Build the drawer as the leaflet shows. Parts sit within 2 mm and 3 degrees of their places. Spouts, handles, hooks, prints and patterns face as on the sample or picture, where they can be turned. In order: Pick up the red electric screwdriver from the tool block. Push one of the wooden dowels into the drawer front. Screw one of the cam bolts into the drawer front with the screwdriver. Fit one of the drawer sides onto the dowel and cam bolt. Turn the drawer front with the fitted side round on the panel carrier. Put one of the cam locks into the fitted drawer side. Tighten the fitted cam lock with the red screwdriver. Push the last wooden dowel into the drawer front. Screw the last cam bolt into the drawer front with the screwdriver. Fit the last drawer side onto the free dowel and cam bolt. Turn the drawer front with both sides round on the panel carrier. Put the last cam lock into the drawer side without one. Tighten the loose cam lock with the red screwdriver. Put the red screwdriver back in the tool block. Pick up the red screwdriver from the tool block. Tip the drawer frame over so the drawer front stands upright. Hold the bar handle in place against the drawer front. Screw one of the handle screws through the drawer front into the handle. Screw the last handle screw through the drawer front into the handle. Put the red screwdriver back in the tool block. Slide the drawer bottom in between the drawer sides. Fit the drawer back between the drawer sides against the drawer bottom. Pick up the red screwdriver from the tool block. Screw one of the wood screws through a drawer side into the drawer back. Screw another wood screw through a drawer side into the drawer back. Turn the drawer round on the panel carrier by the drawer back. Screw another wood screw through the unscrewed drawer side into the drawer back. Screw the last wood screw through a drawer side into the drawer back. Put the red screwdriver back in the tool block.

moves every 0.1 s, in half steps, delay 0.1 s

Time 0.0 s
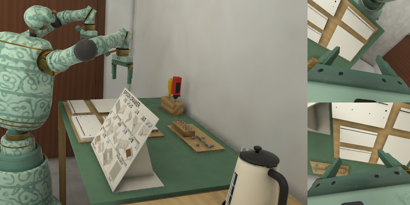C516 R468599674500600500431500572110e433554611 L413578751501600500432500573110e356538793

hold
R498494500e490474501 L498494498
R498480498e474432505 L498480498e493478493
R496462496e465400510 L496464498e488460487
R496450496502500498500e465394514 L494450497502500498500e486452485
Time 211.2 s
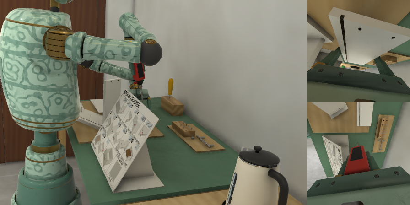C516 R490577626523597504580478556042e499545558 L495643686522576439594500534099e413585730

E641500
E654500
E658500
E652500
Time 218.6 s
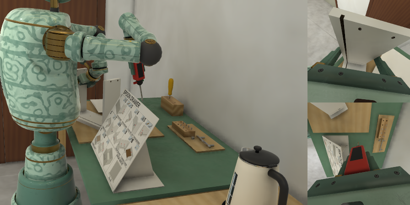C516 R489577626523597504580478556042e499545558 L409619702443564552567500574099e428549735

L500524498
L500526500
L498528500
hold
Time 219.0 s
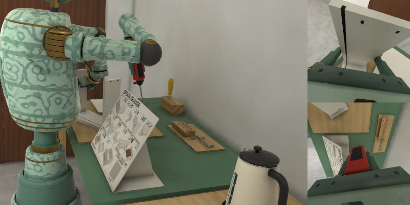C516 R490577626523597504580478556042e499545558 L409622702442563553567499574099e429551734

L498512498496502496500
hold
L498508500
L498504500
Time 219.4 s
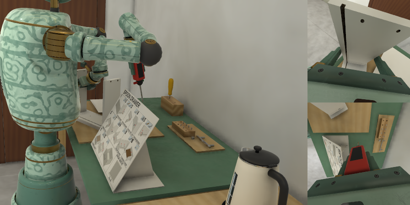C516 R489577626523597504580478556042e499545558 L409622702443563553567499574099e429551734

hold
L498502498
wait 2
L500504498500502500500
L500504496
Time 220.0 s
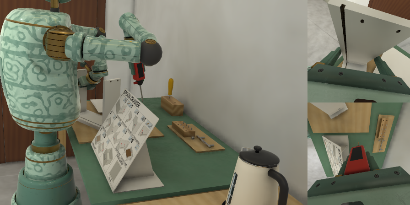C516 R490577626523597504580478556042e499545558 L409622702443563552567499574099e429551734

L500500498502502500500
L500498498
hold
hold
L500498498500500500511
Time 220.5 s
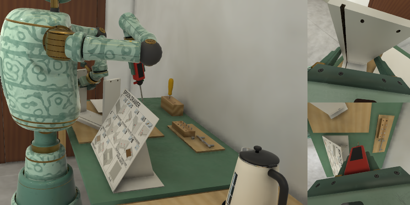C516 R489577627523597504580478556042e499545558 L409622702443563553567499574099e429551734

hold
L500500500
hold
L498500500
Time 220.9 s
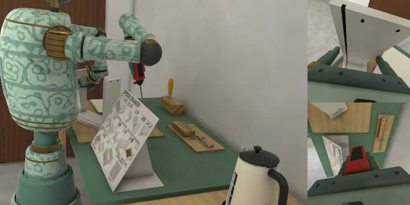C516 R490577626523597504580478556042e499545558 L409622702443563553567499574110e429551734

hold
hold
hold
R504496486504498500500 L512486488
R510492474506496500500 L524472476
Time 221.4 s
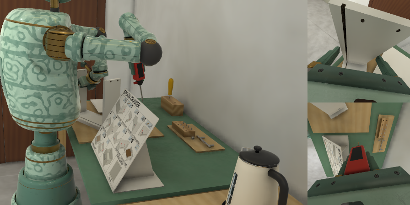C516 R490577626523597505580478556042e499545558 L409621701443563553567499574110e429551734

R513492462508494500500 L535460467498506500500e534470473
R513492460508494500500 L541454465494514502500e534468471
R511492468508494500500 L540456473486522500500
R508492476506496500500 L536462481480528500500
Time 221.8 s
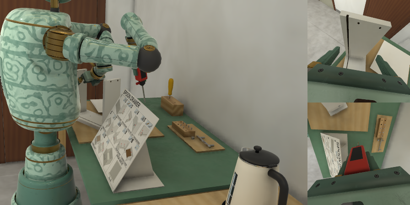C516 R493576619523597512578475558042e498549549 L418613695446565554573502569110e436545729

R504496488 L534464485480530500500
L534464485480530500500
L534464485478530500500e498462498
L534464485478530498500e496456498
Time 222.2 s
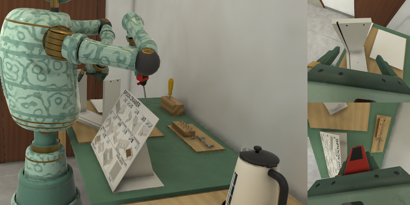C516 R494576616523596514577474558042e497551544 L425605691459573554586511550110e437539727

L534464483480530498500e496460498
L536464483480532500500e492468504
L536464481478532500500e490468504
L534466479478530498460e488476504
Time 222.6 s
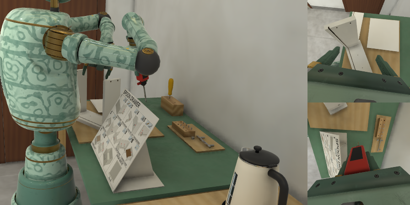C516 R494576616523596514577474558042e497551544 L433597688472582550595517526110e436530727

L534468477478530498460
L534470475480530498460
L532474473480532500467
L530476474478532500500
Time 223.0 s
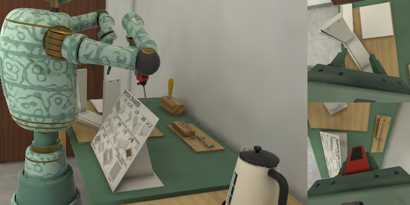C516 R494576616523596514577474558042e497551544 L441590683483589542598518500053e434527729

L530480472478530498500
L529484468478530498500
L527488464478530500500
L527492462480530498500e510536498
